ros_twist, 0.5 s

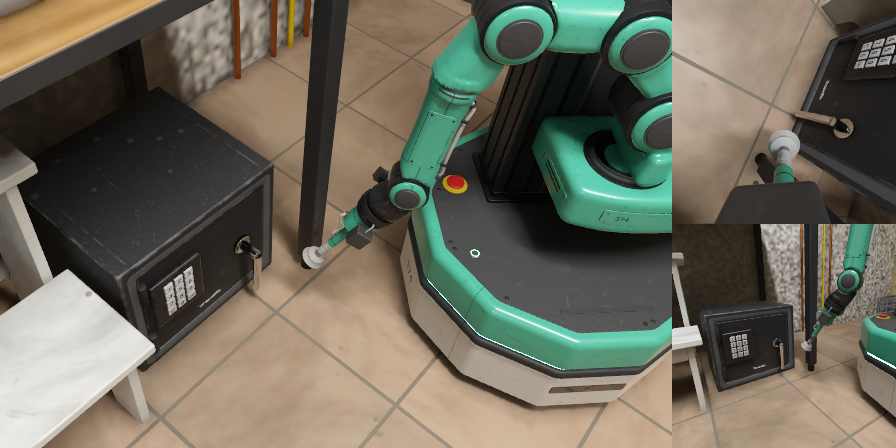R 8 -472 151, -12 -51 -85, -17 -83 53, 40. Camera 771 -590 1158, -64 13 -76, 10 99 9

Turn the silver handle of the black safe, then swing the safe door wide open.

twist: {linear: {x: -0.044, y: -0.103, z: -0.121}, angular: {x: -0.24, y: 0.32, z: -0.41}}
gripper: {position: 0.040}
